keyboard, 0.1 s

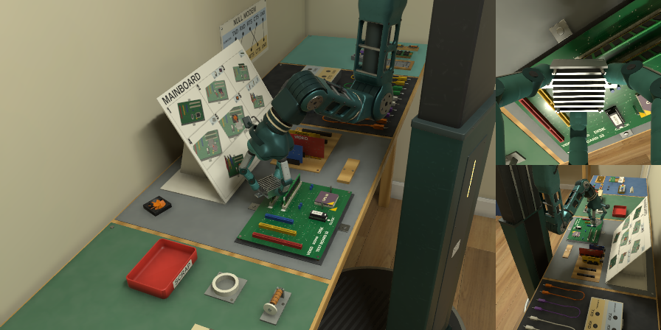R 9 639 910, -4 100 6, 100 3 6, 49, tips 0 -35 152, 31 18 152, -25 14 151. Base. Camera 723, -4 54 84, 100 7 0

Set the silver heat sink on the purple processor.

> d27 f2 w4 q7 x15
